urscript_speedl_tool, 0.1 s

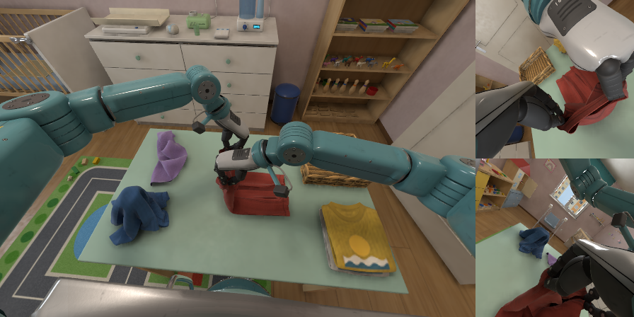R -35 431 258, -24 97 2, -95 -24 22, 0, tips 14 33 124, 21 45 124, 4 45 124. L -23 432 373, -24 97 2, -97 -24 -9, 0, tips 16 -41 125, 21 -55 125, 4 -51 126. Base. Camera 1374, 0 79 61, 100 0 0

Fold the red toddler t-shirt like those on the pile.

speedl(in_tool([0.000, 0.000, 0.000, 0.00, 0.00, 0.00]), a=5) # right
rq_move(255) # right
set_thumb([0.000, 0.000, 0.000]) # right
set_index([0.000, 0.000, 0.000]) # right
set_middle([0.000, 0.000, 0.000]) # right
speedl(in_tool([0.000, 0.000, 0.000, 0.00, 0.00, 0.00]), a=5) # left
rq_move(255) # left
set_thumb([0.000, 0.000, 0.000]) # left
set_index([0.000, 0.000, 0.000]) # left
set_middle([0.000, 0.000, 0.000]) # left
set_base([0.000, 0.000, 0.00])
